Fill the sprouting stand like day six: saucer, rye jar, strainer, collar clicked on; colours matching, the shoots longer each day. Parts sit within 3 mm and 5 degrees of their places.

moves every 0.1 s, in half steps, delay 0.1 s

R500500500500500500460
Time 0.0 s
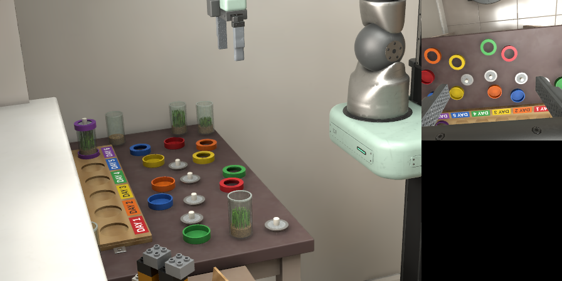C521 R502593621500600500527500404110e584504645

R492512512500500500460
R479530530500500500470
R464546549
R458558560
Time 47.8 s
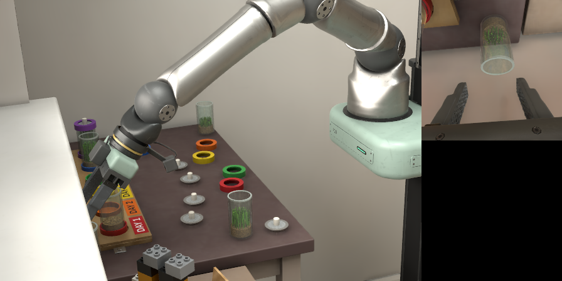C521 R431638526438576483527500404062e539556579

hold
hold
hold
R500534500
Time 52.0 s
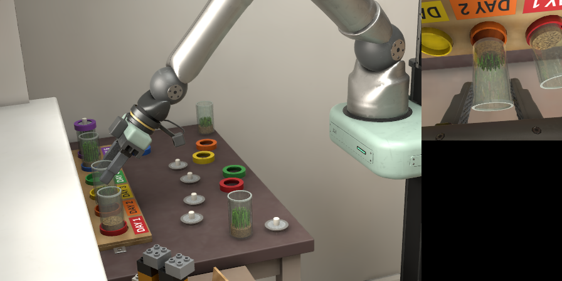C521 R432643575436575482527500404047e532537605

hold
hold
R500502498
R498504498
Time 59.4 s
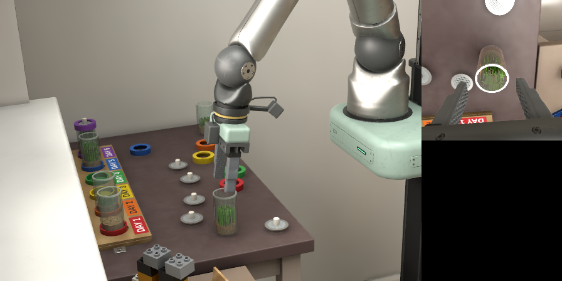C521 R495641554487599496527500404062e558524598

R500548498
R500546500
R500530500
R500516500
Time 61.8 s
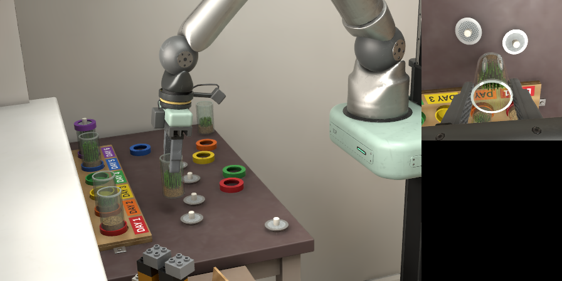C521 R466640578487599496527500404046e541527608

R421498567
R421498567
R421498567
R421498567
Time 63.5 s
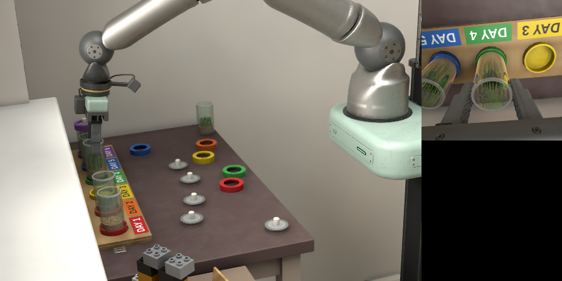C521 R422643616487599496527500404046e512549625

R500514500
R500512500
R500508500
R500504500500500500511
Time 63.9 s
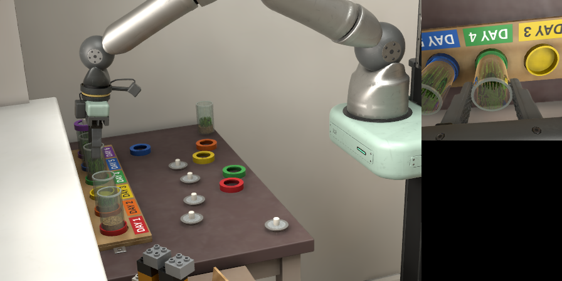C521 R422646616487599496527500404046e512551625

hold
R500500500
hold
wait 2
R500474500
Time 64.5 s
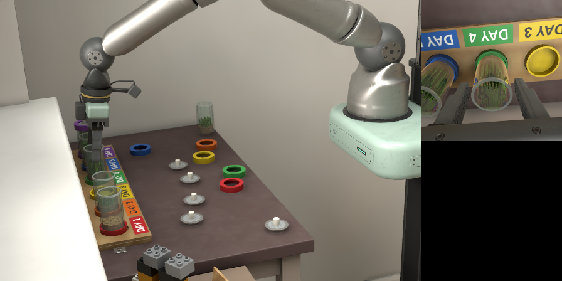C521 R422647616487599496527500404057e511551625

R503452506500502500504
R519456525500506500500
R537474546500512500500
R550484566500516500500
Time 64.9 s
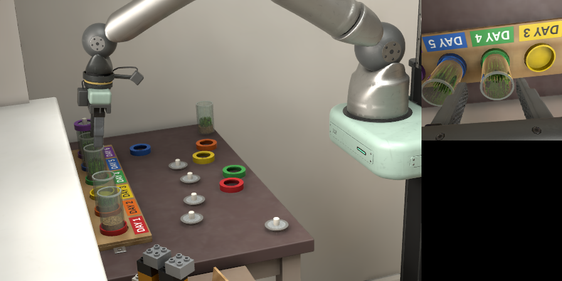C521 R424639620487599497524500403061e514546626

R558492577500518500500
R561498582500518500500
R563500582500518500500
R561502582500518498500
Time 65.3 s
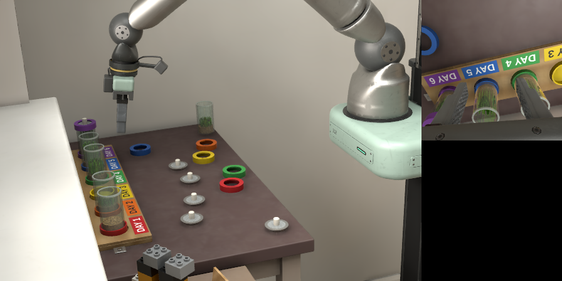C521 R437637637486599498511500401061e523534632

R561502581500518498500
R561500581502518500500
R563500582502518500500
R561502582500518498500
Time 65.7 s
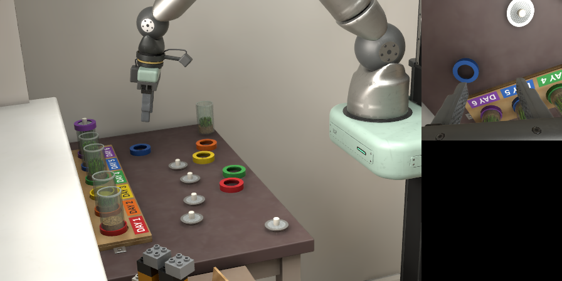C521 R451637655485599501497500400061e530526639

R561502582500518498500
R561500581500518500500
R563500580500518500500
R561502582500518500500
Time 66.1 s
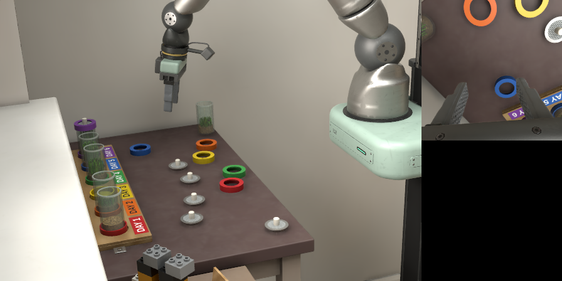C521 R465638674486599502483500402061e536521646

R561502581500520500500
R561504579500518498500
R556508573500516498500
R545514559502514500500
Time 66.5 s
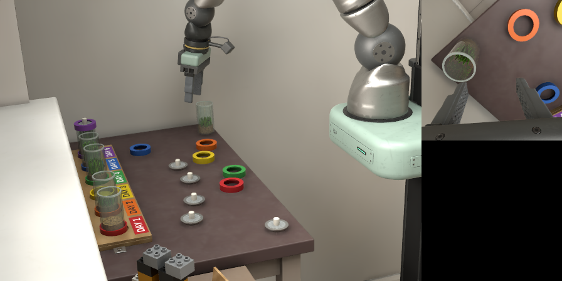C521 R479638691487599504469499405061e541518653

R529514539502510500500
R515510518
hold
hold
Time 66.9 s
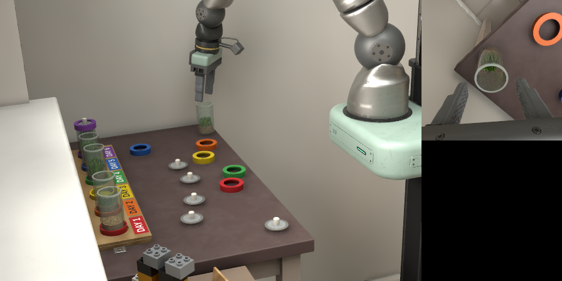C521 R484641699487599505463500407061e542518657

hold
R500526502
R500550502
R498548500
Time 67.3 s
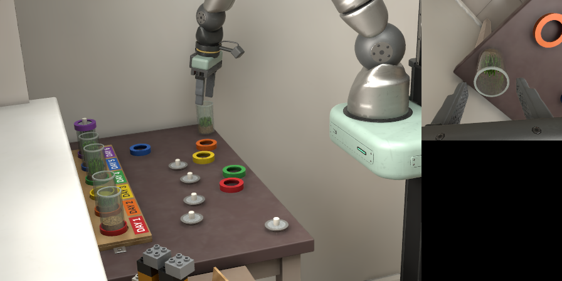C521 R485645699487599505463500407061e541519658

R500530500
R502516500
hold
hold
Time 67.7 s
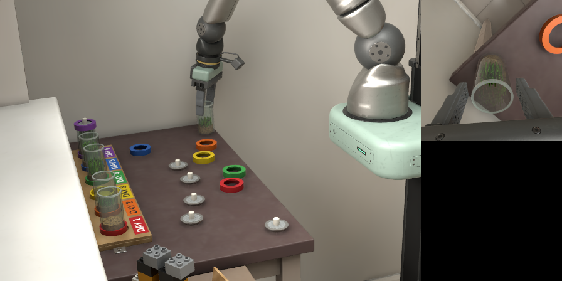C521 R484651699487599505463500407061e536522660

R500498500500500500483
hold
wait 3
R498500500500500500497
hold
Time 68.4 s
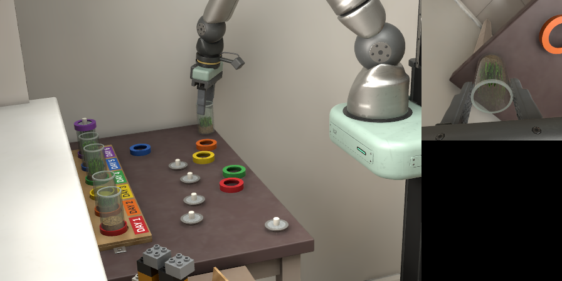C521 R484651699487599505463500407047e536522660

R500500500
hold
R500496500
R499478494500498500500e511490484
R497456484500496500500e524480473
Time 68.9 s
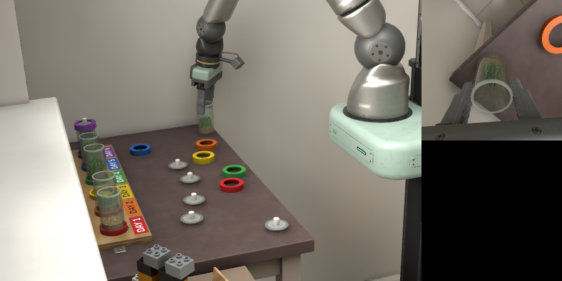C521 R484650699487599505463500407047e536522660

R490454457500492500500e529476466
R483464430500488500500e526480461
R480478408500486500500e519486456
R478486400500484500500e512490455
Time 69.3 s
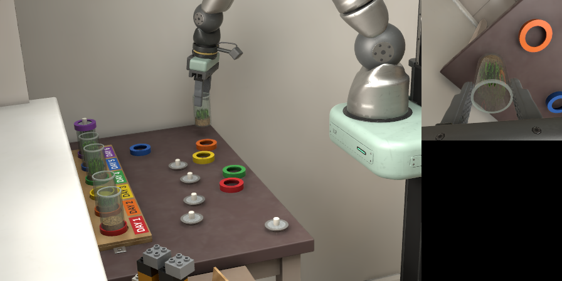C521 R482642690487599504469500405047e542518653

R476492399500484500500
R475496397500484500500
R472500397498484500500
R466500400498484500500
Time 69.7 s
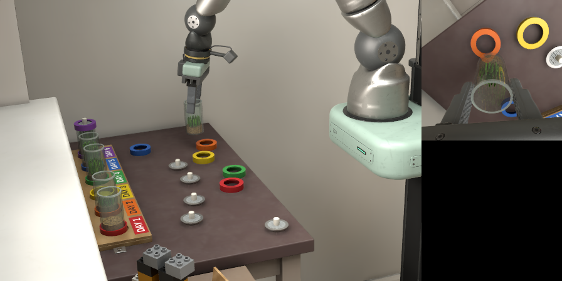C521 R477640667486599503481500402047e544516643

R462498401500484500500
R458498404500484500500
R453498407500484500500
R447498410500484500500
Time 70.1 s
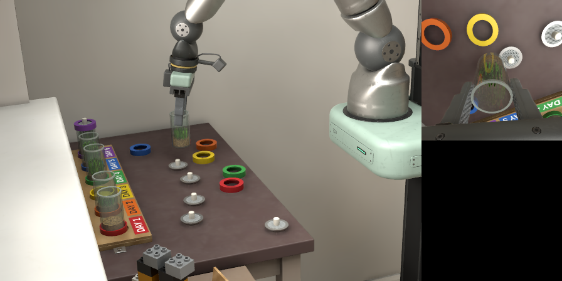C521 R469640645486599501493500400047e541519635

R441498411500484502500
R438498416498484502500
R435498418498484500500
R429498423500484500500
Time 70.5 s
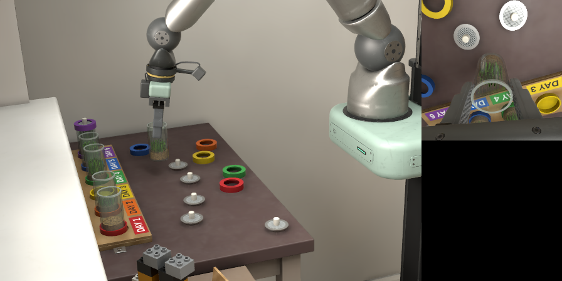C521 R456639625486599499506500400047e535524627

R427500424500484500500
R428500426500484500500
R426504428500484502500
R431508431498486502500
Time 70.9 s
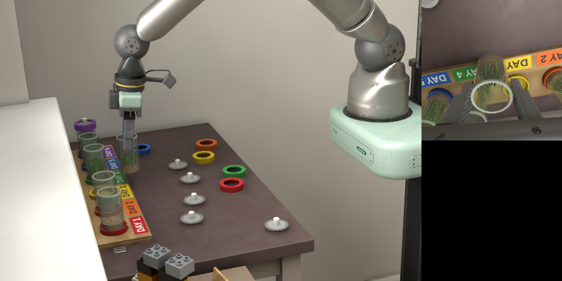C521 R440639608487599498518500402047e525535620

R448514448498488500500
R466518468500492500500
R483512485500496502500
R495504495
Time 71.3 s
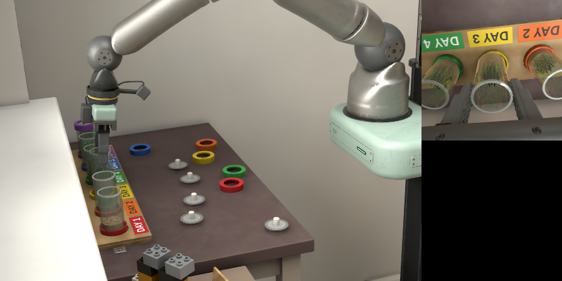C521 R428642596487599497527500404047e517548616

hold
R500498500
R500498500
R500502502
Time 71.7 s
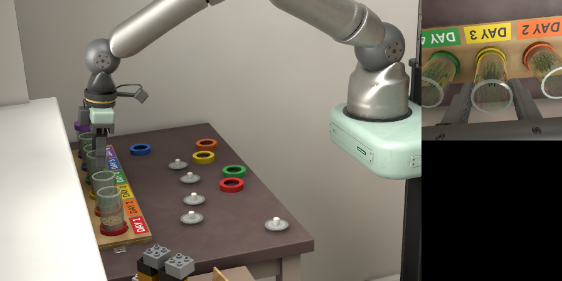C521 R427643595486599496527500404047e516548616

R500506502
R500510500
R500512500
R500514500
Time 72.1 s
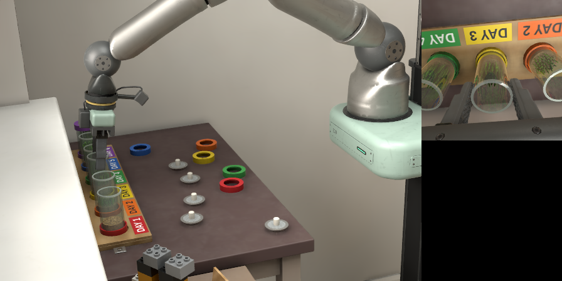C521 R427645595486599496527500404047e516549616

R502512500
R500510500
R500506500500500500511
hold
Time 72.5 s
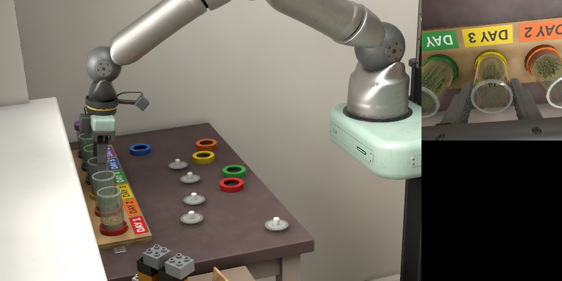C521 R427647595486599496527500404047e515550615

hold
hold
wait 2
R500474500
R504450499
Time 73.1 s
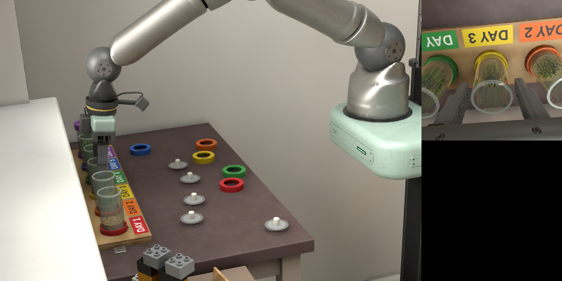C521 R428647595487599496527500404058e515550615

R520452498
R540470495
R565492490e545452488
R587514487500500500468
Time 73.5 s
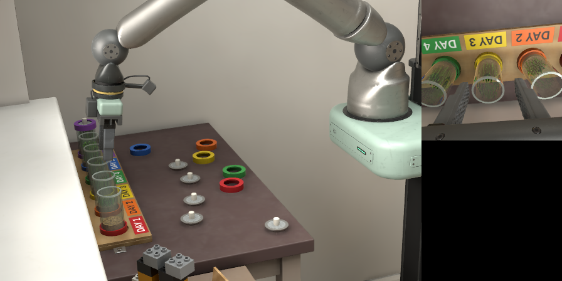C521 R434638595486599496527500404058e520543616

R595528485
R595532487
R595536487
R593540485
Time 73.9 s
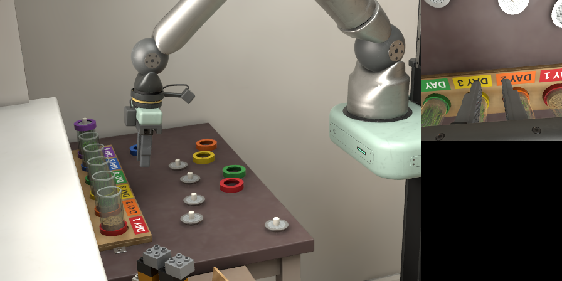C521 R455644592486599496527500404026e531532613

R589540486
R583540487
R565536490
R542530495
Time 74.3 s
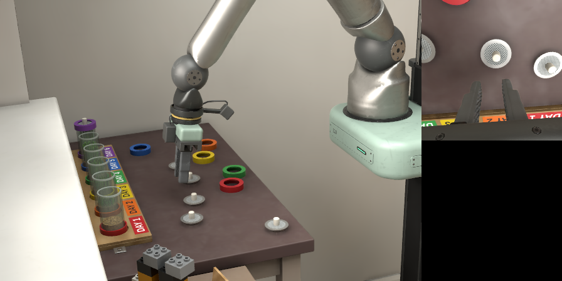C521 R474653589486599496528500404026e539528610

R520518498
hold
hold
hold
R500520500
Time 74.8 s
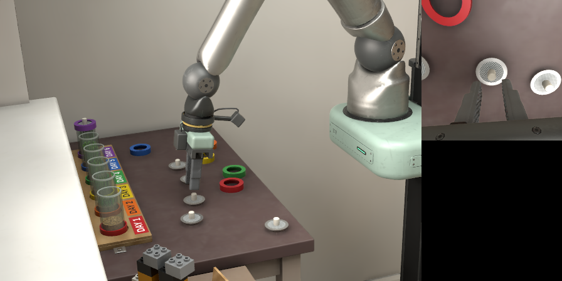C521 R478657588486599496527500404026e540528609

R500536498
R498534498
R500520500
R500510502
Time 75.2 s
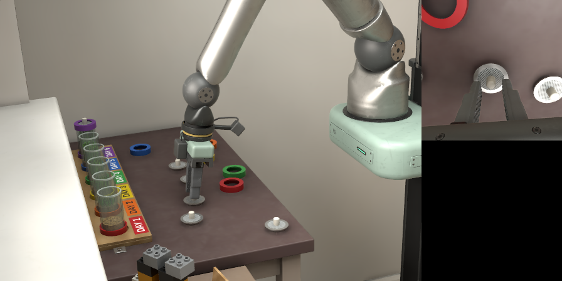C521 R478662588486599496527500404026e536531608

R500504500
hold
R500500500500500500484
hold
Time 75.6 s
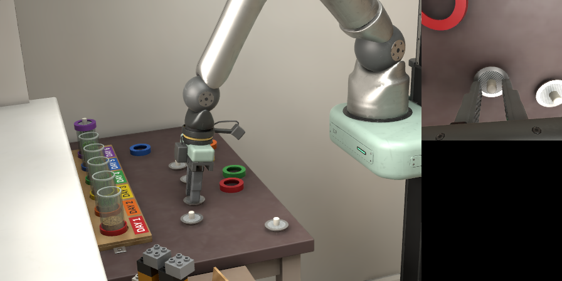C521 R478664588486599496527500404026e536532607

hold
R500500500500500500497
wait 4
R498470500
R496438499
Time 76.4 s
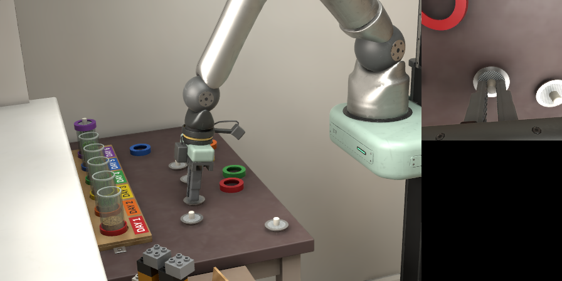C521 R478664588486599496527500404011e536532608

R487422496
R474424492
R459430487
R446440483
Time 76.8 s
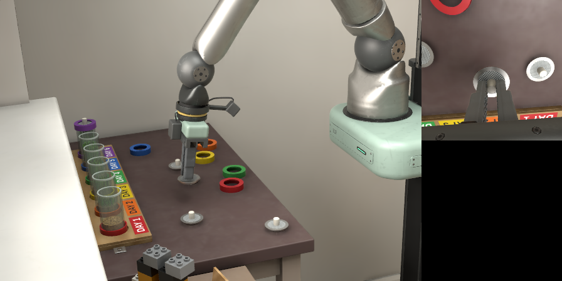C521 R475648587486599496527500404011e542525611

R429454478
R417466476
R408478474
R405486470
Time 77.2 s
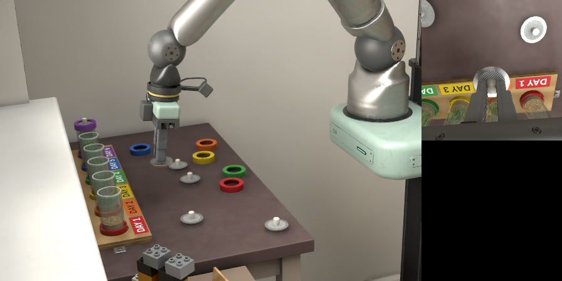C521 R460637583486599496527500404011e538528610

R403494471
R410500471
R429508480
R455514486
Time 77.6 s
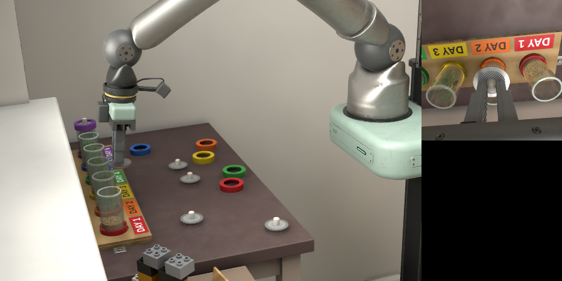C521 R439635577487599497527500404011e525543607

R478510492
R493502497
hold
hold
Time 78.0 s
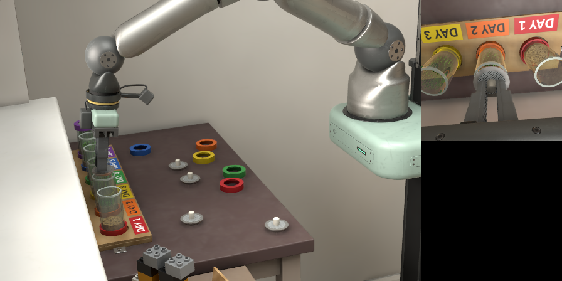C521 R433637575487599496527500404011e521549606

R500504500
R500508500
R500512500
R500512500
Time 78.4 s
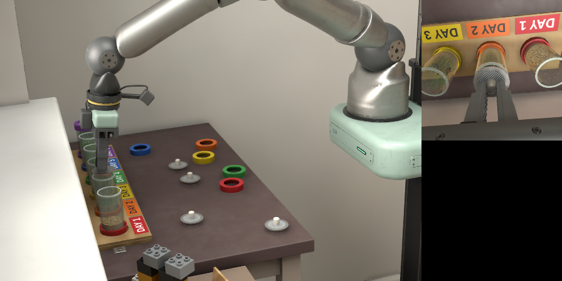C521 R433638575486599496527500404011e521549606

R500510500
R500506500500500500511
hold
hold
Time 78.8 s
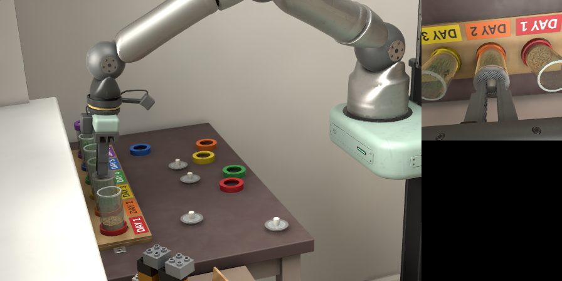C521 R433640575486599496527500404020e520550606

hold
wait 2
R504478499e509490496
R514458498500500500504e520476496
R541472493
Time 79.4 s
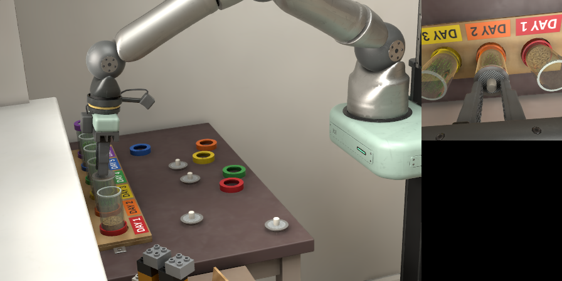C521 R433639575486599496527500404022e521549606

R565502488
R584524483
R593538483
R595548483
